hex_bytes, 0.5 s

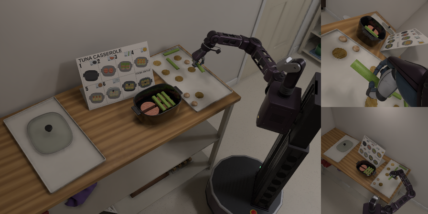R 312 1288 1510, 7 100 3, -90 8 -44, 9, tips 15 22 92, 16 51 93, 5 38 53, -8 35 48, -18 34 44. Base. Camera 1398, 5 74 67, 100 -6 0

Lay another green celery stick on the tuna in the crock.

6ADA7B7D288A856B6AFFF8008008008008008008008008008008008007FD80B7F2800800800
